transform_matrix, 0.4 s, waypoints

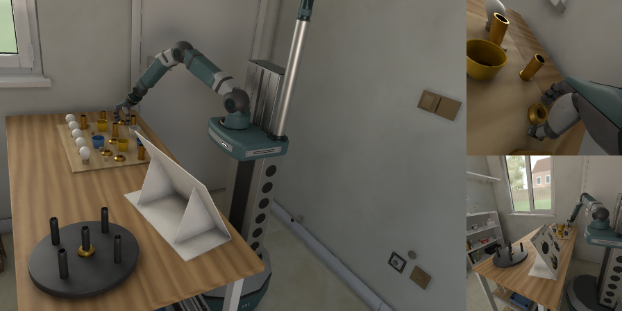R 383 -602 27, 0 0 -100, 45 -89 0, 58, tips 15 10 124, 21 83 125, 4 83 125. Base. Camera 869 1206 796, -51 -74 -44, -85 50 14
matrix: 0.891 0.454 -0.001 0.383 0.454 -0.891 0.002 -0.602 0.000 -0.003 -1.000 0.027; gripper: 0.058; thumb: 0.015 0.010 0.124; index: 0.021 0.083 0.125; middle: 0.004 0.083 0.125
base: 0.000 0.000 0.000

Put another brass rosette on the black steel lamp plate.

matrix: 0.891 0.454 0.000 0.383 0.454 -0.891 0.000 -0.601 0.000 0.000 -1.000 0.023; gripper: 0.059; thumb: 0.015 0.009 0.124; index: 0.022 0.084 0.125
